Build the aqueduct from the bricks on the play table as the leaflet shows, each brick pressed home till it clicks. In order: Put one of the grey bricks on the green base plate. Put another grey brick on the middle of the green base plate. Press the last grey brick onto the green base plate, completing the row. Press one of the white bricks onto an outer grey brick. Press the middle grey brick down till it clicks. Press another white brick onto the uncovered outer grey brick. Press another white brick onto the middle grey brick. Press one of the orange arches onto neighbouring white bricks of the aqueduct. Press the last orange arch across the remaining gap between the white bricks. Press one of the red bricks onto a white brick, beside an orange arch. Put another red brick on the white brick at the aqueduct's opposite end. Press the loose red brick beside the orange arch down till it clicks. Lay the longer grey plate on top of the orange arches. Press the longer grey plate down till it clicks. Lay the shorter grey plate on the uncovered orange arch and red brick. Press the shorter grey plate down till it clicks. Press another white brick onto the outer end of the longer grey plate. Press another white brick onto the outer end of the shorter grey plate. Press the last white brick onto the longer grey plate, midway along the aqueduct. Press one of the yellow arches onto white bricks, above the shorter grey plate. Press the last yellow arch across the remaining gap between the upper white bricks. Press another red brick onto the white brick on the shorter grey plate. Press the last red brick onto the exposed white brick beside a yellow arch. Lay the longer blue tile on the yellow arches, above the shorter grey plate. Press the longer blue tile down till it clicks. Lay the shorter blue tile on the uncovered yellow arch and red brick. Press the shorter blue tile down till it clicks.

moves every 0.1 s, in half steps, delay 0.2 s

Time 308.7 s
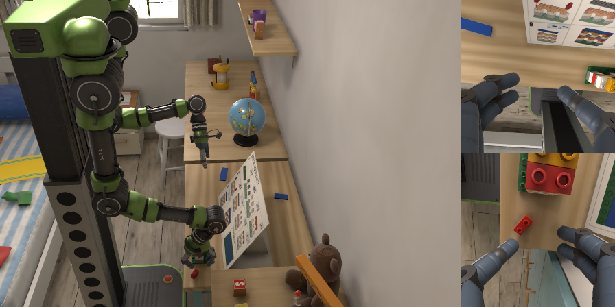C537 R478803488506599508594492534045t500468646i512530646m488530647e413712481 L480759586512599502504502400045t500532645i512470646m488470647e388709588

R483526504493452497500
R490524507497470497500
hold
R497508503
hold
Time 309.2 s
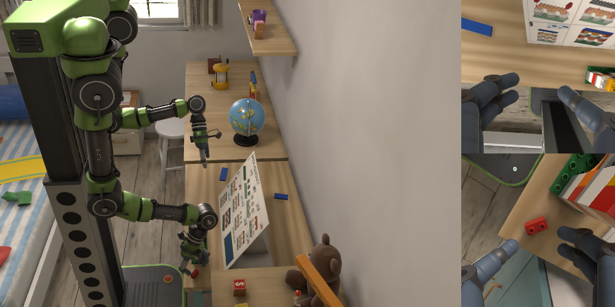C537 R474808488505600506572492569045t500468646i512530646m488530647e409712479 L480759586512599502504502400045t500532645i512470646m488470647e388709588

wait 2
Lt500500501m500499500
Lt500506502i500493502m500493501
Lt500519504i500481504m500480503
Lt500534502i500465502m500468502
Lt500534499i500465499m500468499
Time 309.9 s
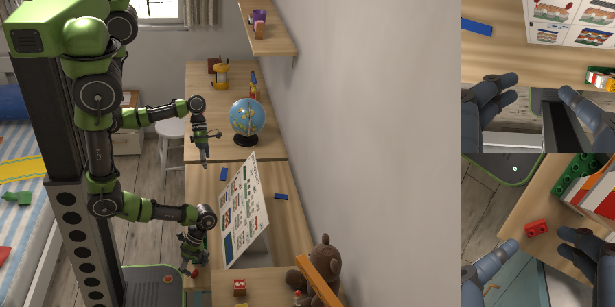C537 R474809488506600506571492570045t500468646i512530646m488530647e409712479 L480759586512599502504502400051t500535647i512467648m488466648e388709588

Lt500523497i500476497m500477497
Lt500513497i500487497m500486497
Lt500506498
Lm500496499
R498502499 Lt500497499i500503499m500503499
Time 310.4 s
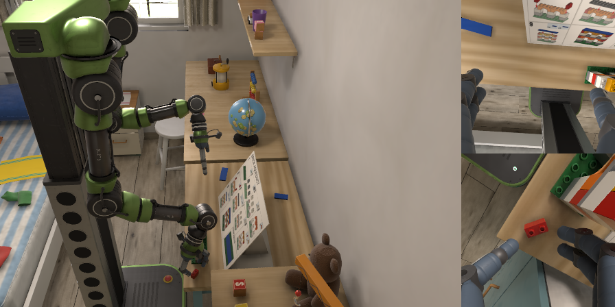C537 R474809488506600506571492570045t500468646i512530646m488530647e409712479 L480759586512599502504502400125t500572647i512429648m488430648e388709588

R500516500 Lt500488500i500512500m500511500
R502534501498500499500 Lt500488500m500512500
R502542501 Lt500488500i500510500m500511500
R502542501 Lt500489499i500510499m500511499
R500532500 Lt500489500i500510500m500511500
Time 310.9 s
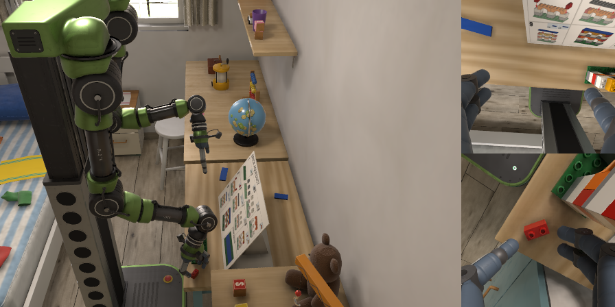C537 R474812488506600505571492570045t500468646i512530646m488530647e410712480 L480759586512599502504502400108t500563646i512438647m488438647e388709588

R498522499 Lt500488500i500510500m500512500
R498510499 Lt500488497i500511499m500512497
Lt500488493i500511496m500512493
Lt500487486i500511491m500513487
Rt500504500i500496500m500495500 Lt500488487i500513485m500512487
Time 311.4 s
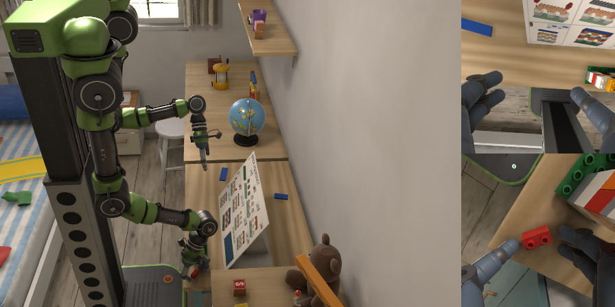C537 R474817488506600505571492570045t500468646i512530646m488530647e414712480 L480759586512599502504502400078t500547645i512451647m488454646e388709588

Rt500512500i500488500m500487500 Lt500489491i500511488m500510491
Rt500512500 Lt500496496i500509493m500503496
Rt500502500i500499500m500498500 Lt500498499i500503498m500502499
Rt500506498i500496499m500495498 Lt500498499i500503499m500502499
Rt500511496i500491497m500492497 Lt500497499
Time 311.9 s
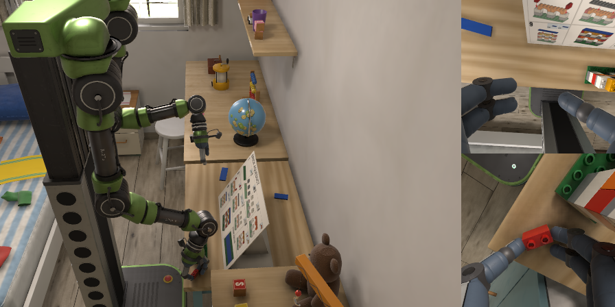C537 R474817488506600505571492570026t500478646i512522647m488520647e414712481 L480759586512599502504502400042t500530630i512471631m488471631e388709588

Rt500516494i500486496m500488496 Lt500499500i500501500m500501500
Li500501500m500501500
Rt500512496i500485496
Ri500483495
Rt500510497
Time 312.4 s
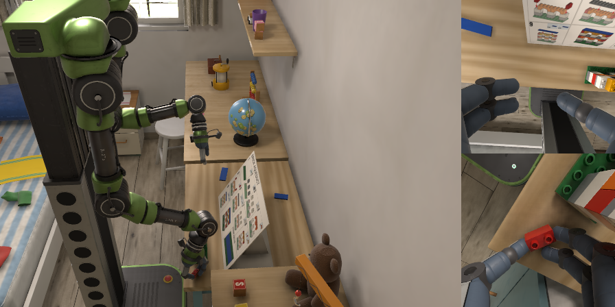C537 R474817488506600505571492570017t500482644i512524647m488510643e414712481 L480759586512599502504502400039t500528630i512473631m488473631e388709588

Rm500499500
hold
R498496499
R498490499
R499480497i500482494
R499468493
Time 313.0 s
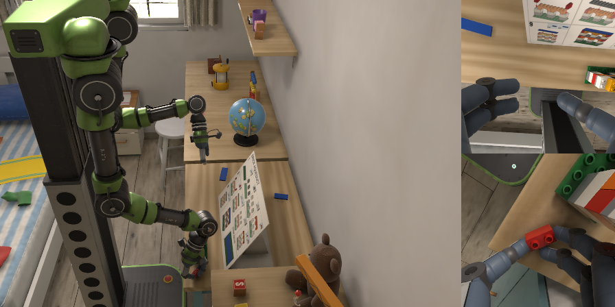C537 R474817488506600505571492570017t500482644i512524647m488508643e414712481 L480759586512599502504502400039t500529630i512473631m488473631e388709588

R499452488500492500500
R497432486500478500500
R495414487502456501500
R492402492503432499500
R490400507503416499500
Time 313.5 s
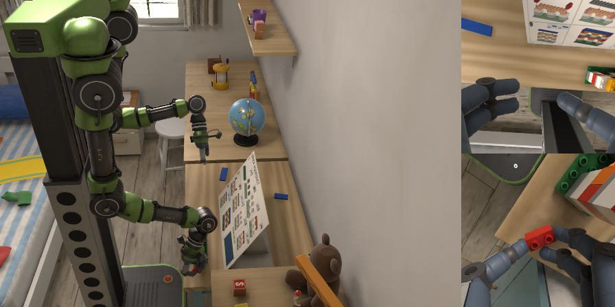C537 R474810487505600506568492573017t500482644i512524647m488508643e409712479 L480759586512599502504502400039t500529630i512473631m488473631e388709588

R489406530503406499500
R492418558502402501500
R495432587502398501500
R498448608504394502500
R504466624504392502500
